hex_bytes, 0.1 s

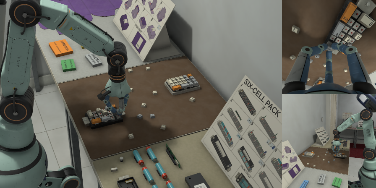R -78 1149 1405, 0 100 -1, -34 1 94, 13, tips 0 -13 146, 14 8 147, -13 7 147. Base. Camera 1199, 0 61 80, 100 -1 0

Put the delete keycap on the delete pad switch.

80B7F081D7FD8017DCFF6800800800800800800800800800800800800
